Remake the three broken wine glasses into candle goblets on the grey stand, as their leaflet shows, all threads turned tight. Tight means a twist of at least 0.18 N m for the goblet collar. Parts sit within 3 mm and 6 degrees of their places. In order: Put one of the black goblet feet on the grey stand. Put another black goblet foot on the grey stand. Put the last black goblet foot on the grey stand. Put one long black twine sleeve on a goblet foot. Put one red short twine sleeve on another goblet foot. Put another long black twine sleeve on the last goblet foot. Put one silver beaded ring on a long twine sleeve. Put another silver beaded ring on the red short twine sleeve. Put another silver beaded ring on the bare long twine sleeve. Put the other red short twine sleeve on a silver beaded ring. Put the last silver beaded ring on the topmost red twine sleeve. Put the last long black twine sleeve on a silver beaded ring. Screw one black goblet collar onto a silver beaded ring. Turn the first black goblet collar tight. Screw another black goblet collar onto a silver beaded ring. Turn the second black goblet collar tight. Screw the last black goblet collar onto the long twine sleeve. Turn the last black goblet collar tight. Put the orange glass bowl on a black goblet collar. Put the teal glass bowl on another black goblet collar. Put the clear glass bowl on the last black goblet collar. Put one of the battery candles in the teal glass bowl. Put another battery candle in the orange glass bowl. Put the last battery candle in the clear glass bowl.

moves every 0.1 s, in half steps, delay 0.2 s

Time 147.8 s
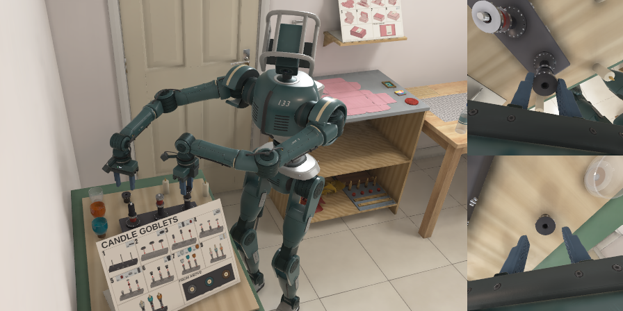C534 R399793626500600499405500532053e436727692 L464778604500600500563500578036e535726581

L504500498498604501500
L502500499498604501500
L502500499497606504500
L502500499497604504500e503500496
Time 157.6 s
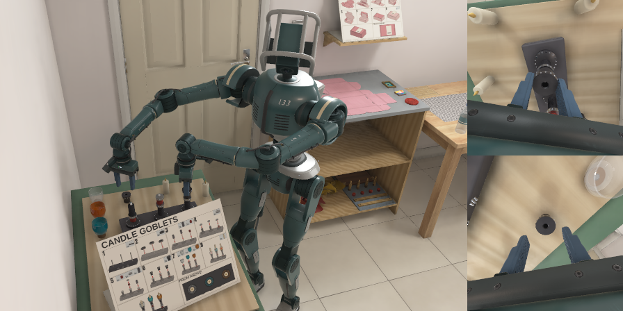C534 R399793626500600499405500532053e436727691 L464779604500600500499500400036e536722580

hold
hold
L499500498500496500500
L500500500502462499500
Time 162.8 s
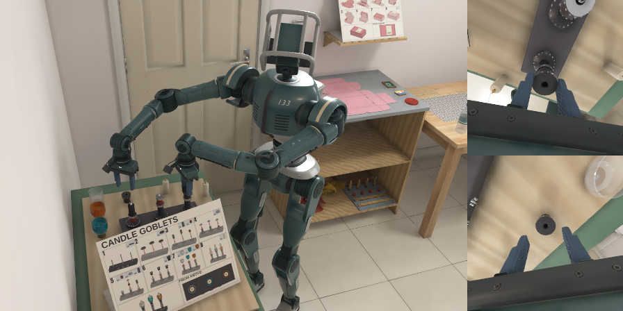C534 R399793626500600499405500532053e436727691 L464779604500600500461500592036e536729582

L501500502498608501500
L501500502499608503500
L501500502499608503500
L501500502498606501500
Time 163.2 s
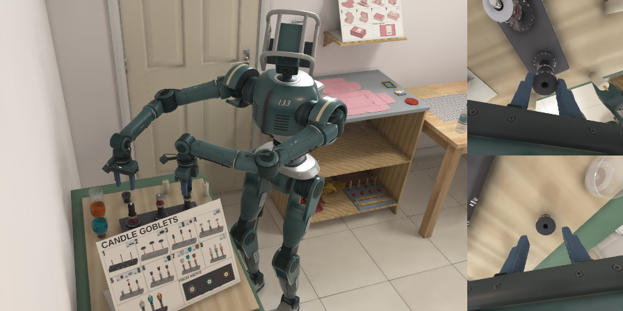C534 R399793626500600499405500532053e436727691 L464779604501600500540500591036e535728582

L501500502498608501500
L501500502499608503500
L501500502499606503500
L501500502499606503500
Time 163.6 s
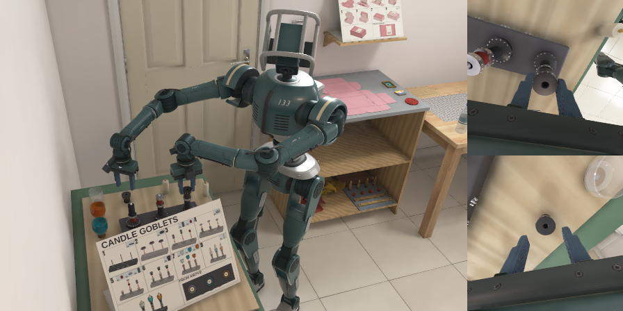C534 R399793626500600499405500532053e436727691 L464779604500600500594500533036e535725581

L501500502499606503500
L501500502501572502500
L501500502500528500500
hold
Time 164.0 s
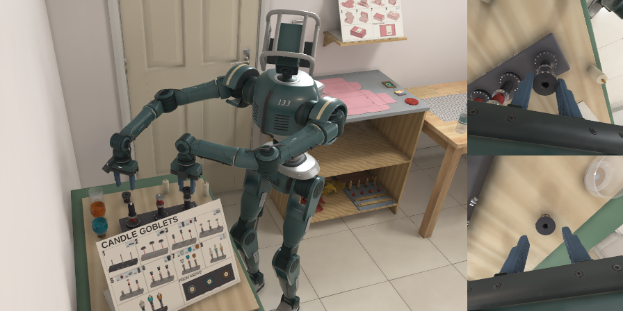C534 R399793626500600499405500532053e436727691 L464779604500600499591500458036e535723580

hold
L501500502501520502500
L501500502501538502500
L501498502500530500500
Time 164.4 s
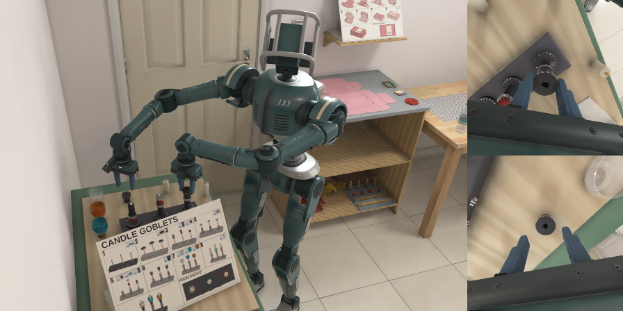C534 R399793626500600499405500532053e436727691 L464779604500600499585500448036e535723580

hold
hold
L501498502501518502500
L501500502501534502500
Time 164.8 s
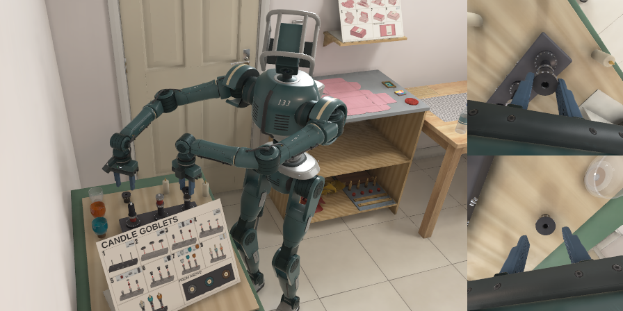C534 R399793626500600499405500532053e436727691 L464779604500600499578500437036e535722580

L501500502500530500500
L500500500500514500490
hold
hold
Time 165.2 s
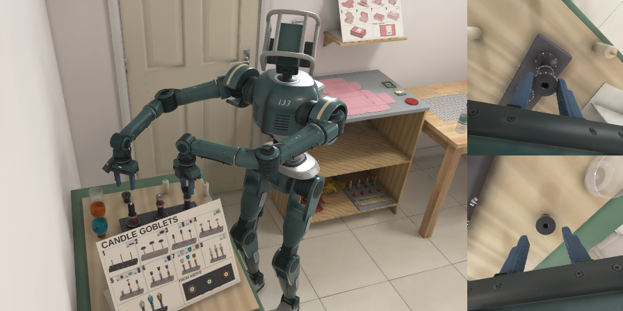C534 R399793626500600499405500532053e436727691 L464779604500600500567500425037e536722580

hold
hold
L498500501500502500515
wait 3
L502500499500478500500e502506499
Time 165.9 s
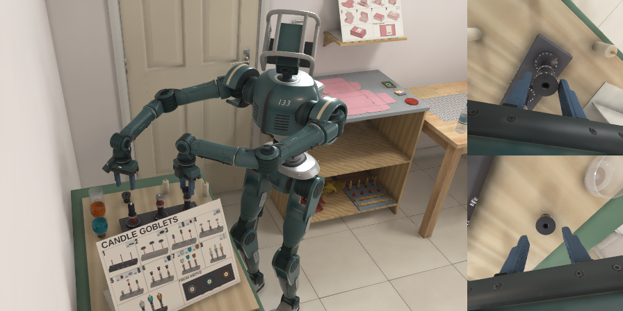C534 R399793626500600499405500532053e436727691 L464779604500600500566500425048e535722580

L502500499500440500500
L500500500500412500500
L499500498502402499500
L500500500502402499500
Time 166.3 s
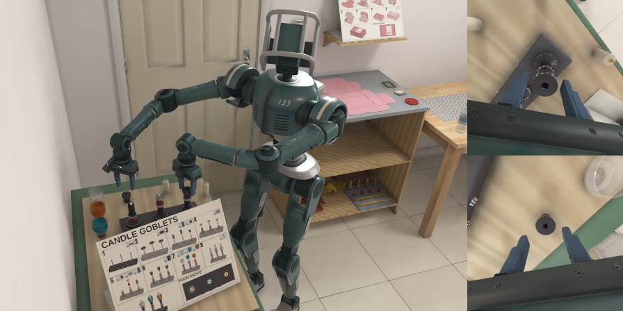C534 R399793626500600499405500532053e436727691 L464779604500600500585500447052e536723580

L500500500501404497500
L500500500501404497500e500512504
L500500500500402500500
L500500500500402500500
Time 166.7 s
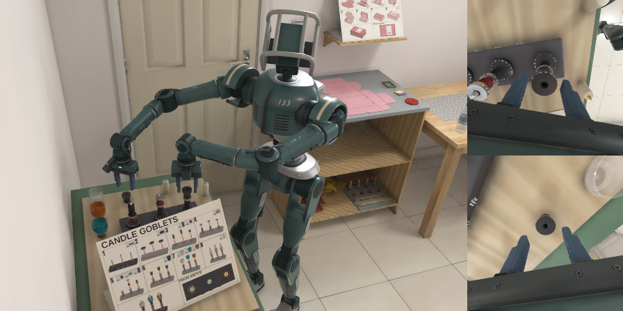C534 R399793626500600499405500532053e436727691 L464779604500600500599500510052e535724581

L500498500502404499500
L500500500502402499500
L500502500501402497500
L500500500499424498500
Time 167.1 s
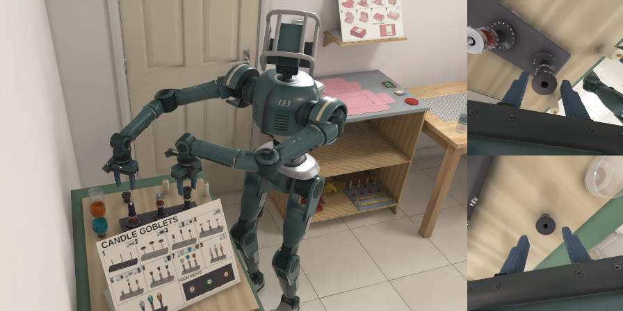C534 R399793626500600499405500532053e436727691 L464779604500600500559500580052e536726581

L500500500500464500500
hold
hold
hold
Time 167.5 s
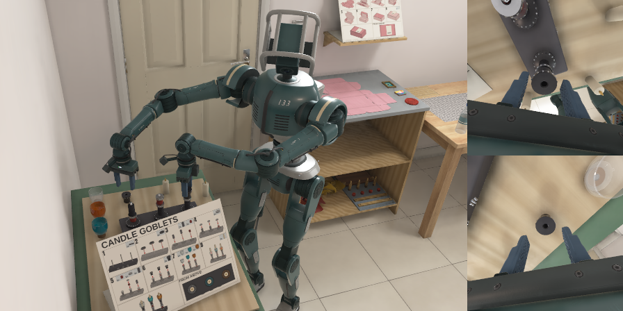C534 R399793626500600499405500532053e436727691 L464779605500600500519500598052e536727581

R497522499
R496542497
R499550498
R500544500
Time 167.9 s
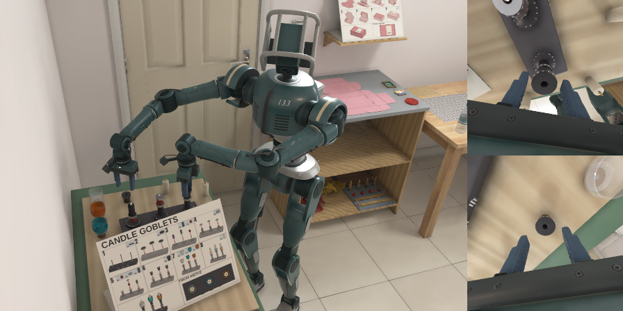C534 R399795626500600499405500532053e436728691 L464779604500600500519500598052e536727581

R501532502
R500518500
hold
R499502498
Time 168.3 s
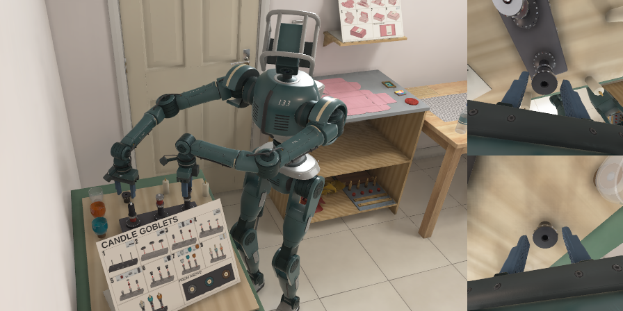C534 R399804626500600499405500532053e437732689 L464779604500600500519500598052e536727581

R499500498500500500474
hold
hold
hold
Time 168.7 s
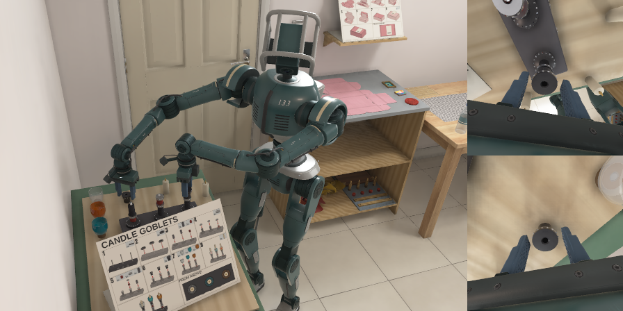C534 R399805626500600500405500532047e438732688 L464779604500600500519500598052e536727581

hold
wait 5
R499500503
hold
hold
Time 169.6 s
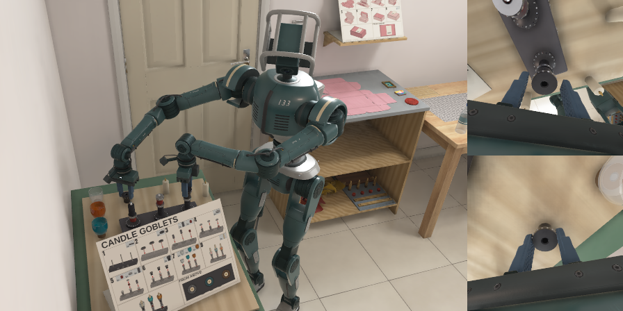C534 R399805626500600500405500532035e438732688 L464779604500600500519500598052e536727581

hold
R505478497 L502478499498500501490
R513456494 L504456500499498503500
R525442488 L516446497502492508500e520492473
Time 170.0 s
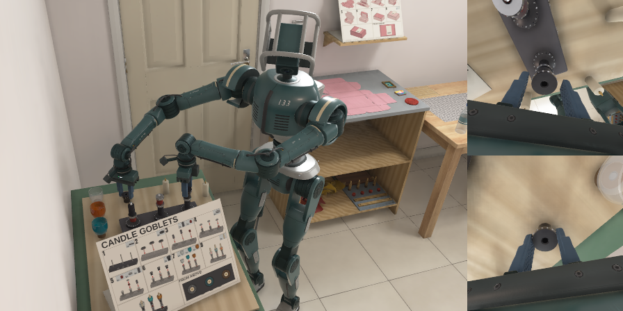C534 R399805626500600500405500532035e437731689 L464778604500600500519500598052e536726581

R540436481 L529450491502488514500
R551432473 L536468478503488516500
R556432469 L538490468503488516500
R559436465 L545514459501484517500
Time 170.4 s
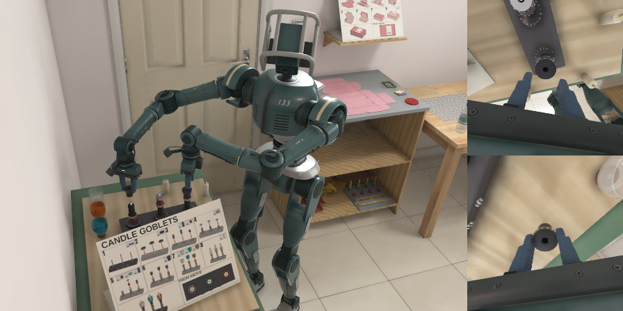C534 R406792623500600499405500532035e436726692 L469768603492600500513501599042e543725572

R561440462 L551532449501482521500
R563442456 L556540446500482524500
R564446454 L559542447500482524500
R563450452 L559542447500480524500
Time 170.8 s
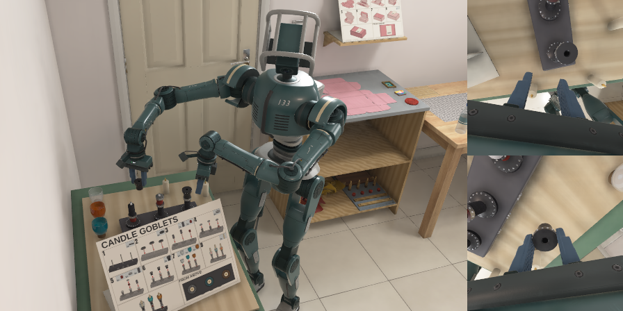C534 R417779616500600499405500532035e435723690 L477770595479598500503501600042e556730563

R563454452 L557542448498480523500
R560460454 L555538452497482521500
R553466457 L549534459496486520500
R537478467 L536524469498490514500
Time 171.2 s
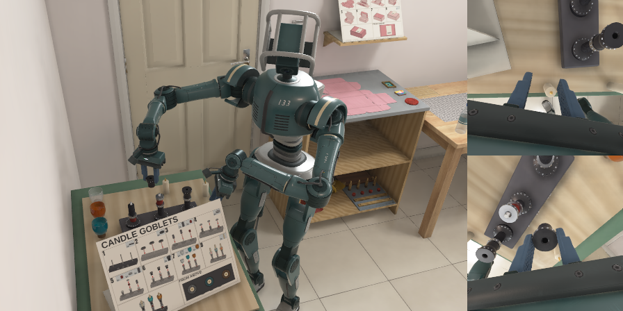C534 R431768606500600500405500532035e437719681 L490780583461592495488500599042e580738556

R523486478 L522516481499492507500
R511494490 L509508491499496503500
hold
hold
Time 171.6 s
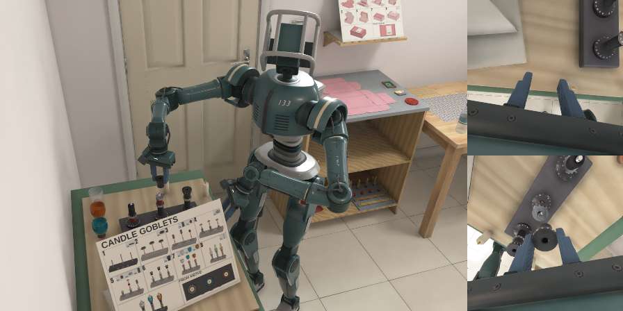C534 R440762599500600500405500532035e439717674 L499785576452587490479500598042e596742555

R494504487
R490508474
R492512475
R495514485
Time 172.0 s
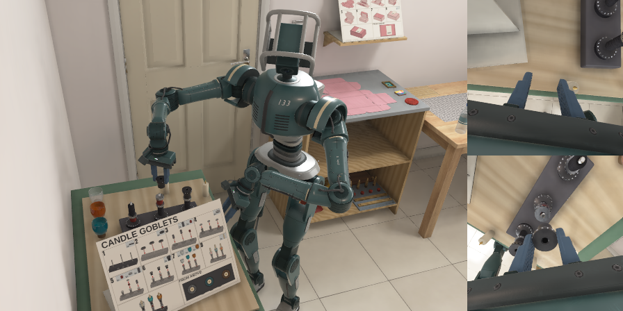C534 R440763597500600500405500532035e440717670 L499786576452587490479500598042e596742555

R497516493
R499514498 L500500500
R500516500
R500518500
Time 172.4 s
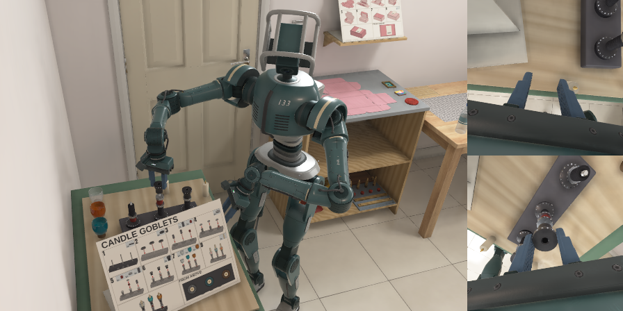C534 R439766594500600500405500532035e441718668 L499786576452587490479500598042e596742555

hold
hold
R500500500
hold
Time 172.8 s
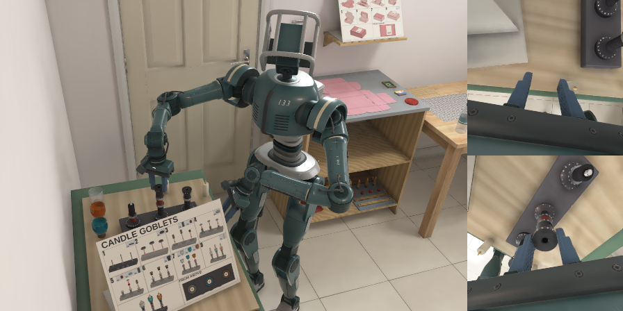C534 R439769594500600500405500532035e442719669 L499786576452587490479500598042e596742555

hold
R500504500
R500508500
R500510500
R500500500
hold
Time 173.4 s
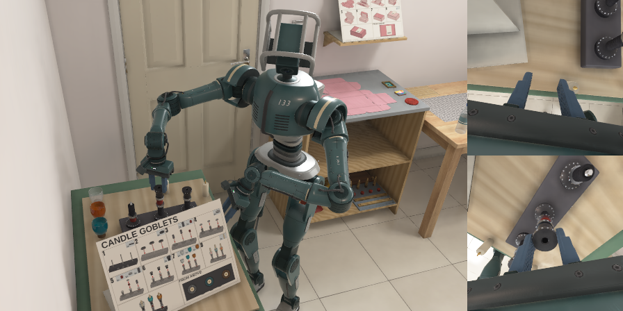C534 R439769594500600500405500532035e442719669 L499786576452587490479500598042e596742555

hold
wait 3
R500500500501544502504
R500500500501588502500
R500500500501602502500
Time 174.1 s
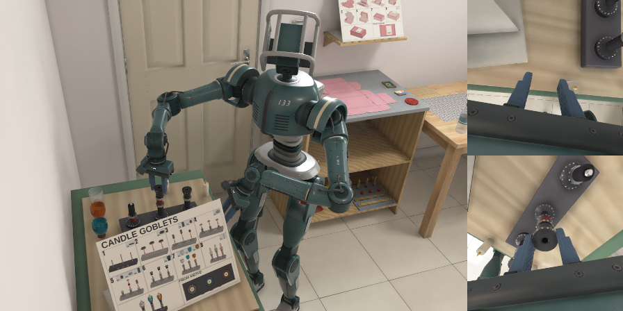C534 R439769594500600500405500532035e442719669 L499786576452587490479500598042e596742555

R500500500501604502500
R500500500502604504500
R500500500502604504500
R500500500501602502500
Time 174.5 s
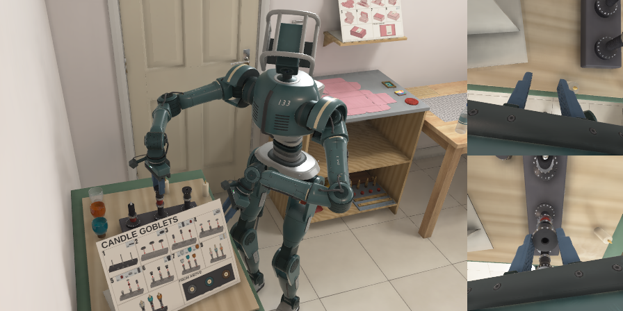C534 R439769594500600500458501591036e442720669 L499786576452587490479500598042e596742555

R500500500501604502500
R500500500501604502500
R500500500501604502500
R500500500501604502500
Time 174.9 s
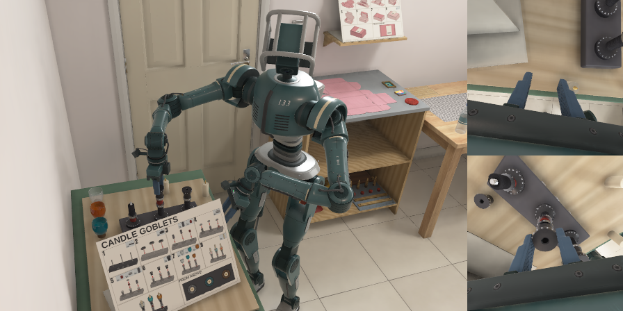C534 R439769594500600500526500597036e442721668 L499786576452587490479500598042e596742555

R500500500501596502500
R500500500501560502500
hold
hold
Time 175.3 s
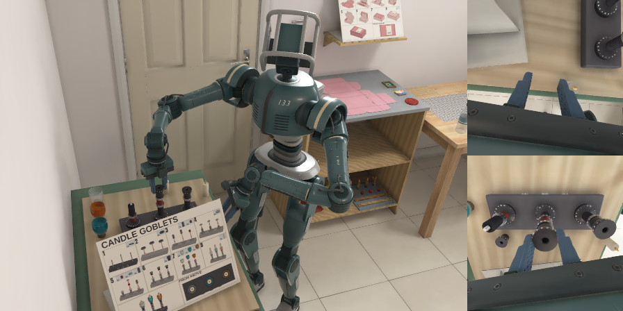C534 R439769594500600500586500552036e442723668 L499786576452587490479500598042e596742555

R500500500501500502500
hold
R500500500500500500511
hold
hold
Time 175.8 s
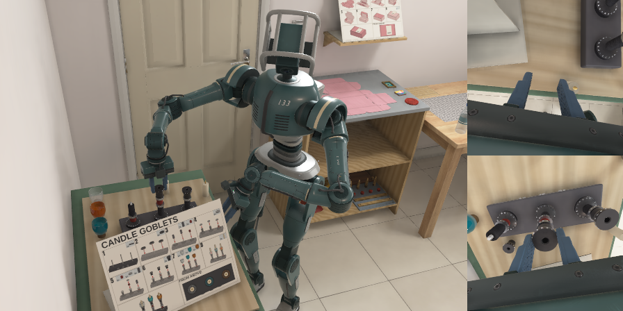C534 R439769594500600500590500543036e442723668 L499786576452587490479500598042e596742555

hold
R500500500500494500500
R500500500500458500500
R500500500500418500500
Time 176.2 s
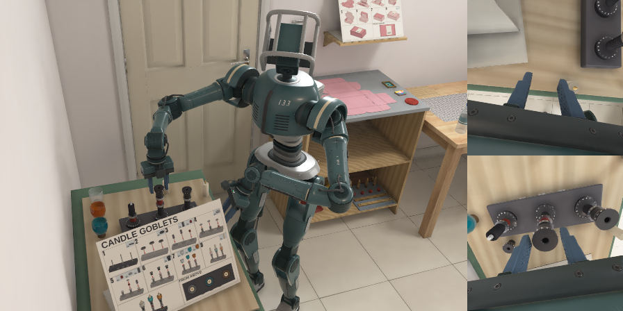C534 R439769594500600500590500544047e442723668 L499786576452587490479500598042e596742555

R500500500500400500500
R500500500499400498500
R500500500499398498500
R500500500500398500500
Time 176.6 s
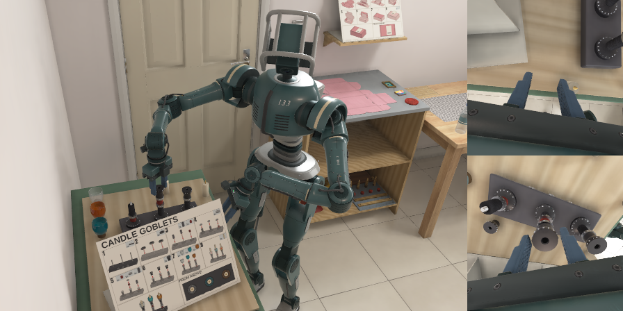C534 R439769594500600500549500587047e442722668 L499786576452587490479500598042e596742555

R500498500500398500500
R500500500502398499500
R500500500502398499500
R500500500499398498500
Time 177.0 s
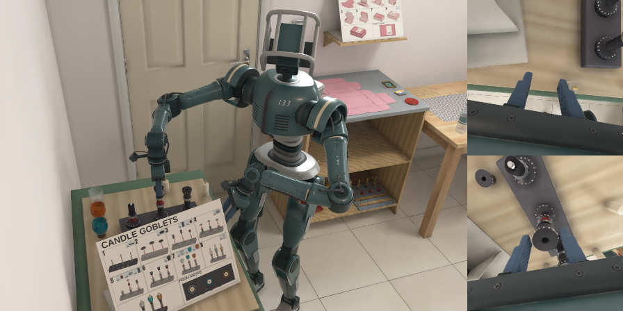C534 R439769594500600500474500596047e442721669 L499786576452587490479500598042e596742555

R500500500499400498500
R500500500500398500500
R500500500500398500500
R500500500499398498500
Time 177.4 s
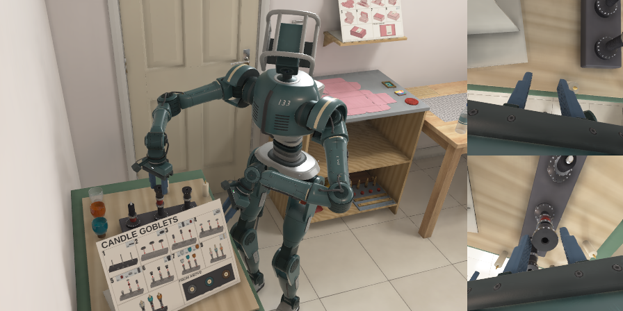C534 R439769594500600500414500551047e442720669 L499786576452587490479500598042e596742555

R500500500499398498500
R498500501500398500500
R500500500502398499500
R500500500502398499500
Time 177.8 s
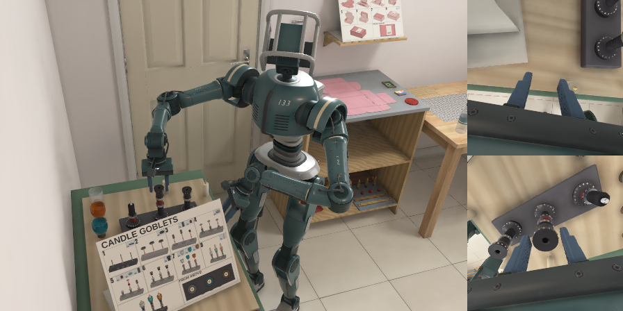C534 R439769594500600499403500476047e441719669 L499786576452587490479500598042e596742555

R500500500500398500500
R500498500499398498500
R500498500501398497500
R500500500500398500500
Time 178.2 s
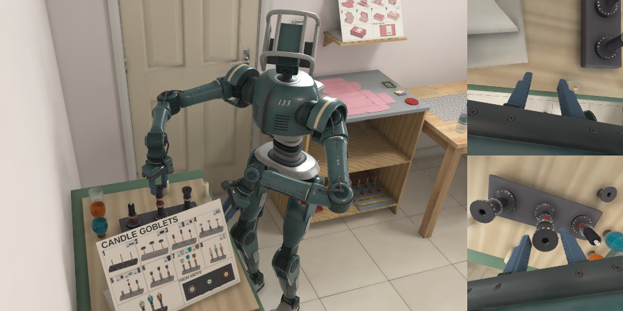C534 R439769594500600500448500415047e441718669 L499786576452587490479500598042e596742555

R500502500500398500500
R498500501500398500500
R500500500502398499500
R500500500502398499500
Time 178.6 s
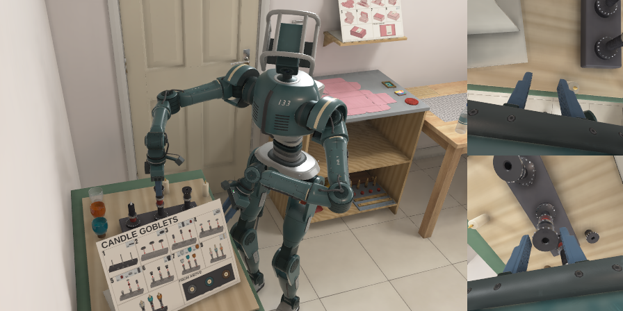C534 R439769594500600500523500403047e441717669 L499786576452587490479500598042e596742555

R502500499499398498500
R500500500499404498500
R498500501500440500500
hold
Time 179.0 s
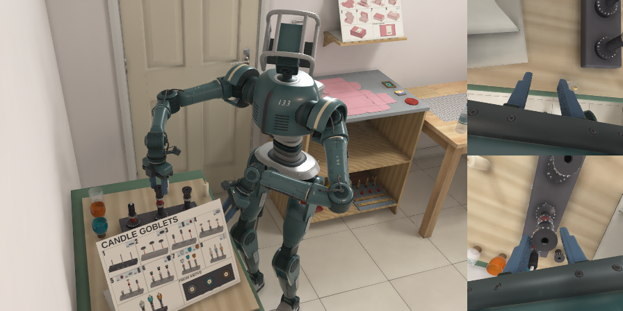C534 R439769594500600500584500446047e441716669 L499786576452587490479500598042e596742555

hold
R500500500500500500484
hold
hold
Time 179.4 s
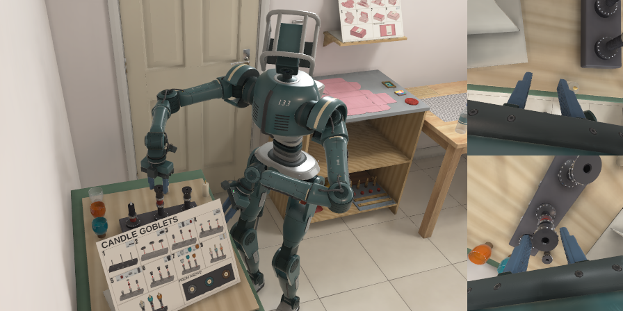C534 R439769594500600500592500462045e441716669 L499786576452587490479500598042e596742555

R500500500
R500500500500508500500
R500500500500544500491
R500500500500582500500
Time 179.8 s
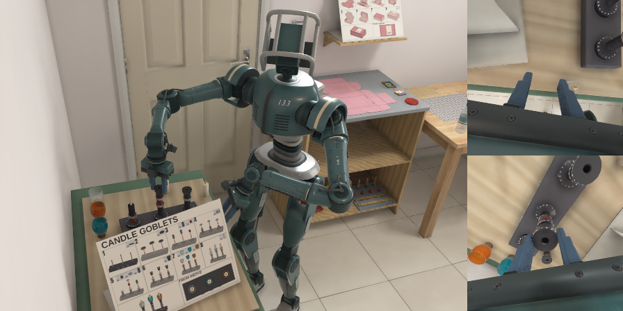C534 R439769594500600500592500461037e441716669 L499786576452587490479500598042e596742555

R500500500500598500500
R500500500500602500500
R500500500501602502500
R500500500501602502500
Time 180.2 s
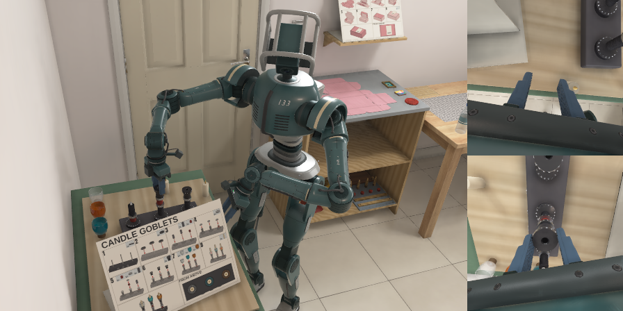C534 R439769594500600500545500411037e441717669 L499786576452587490479500598042e596742555

R500500500501602502500
R500500500501602502500
R500500500501602502500
R500500500500602500500
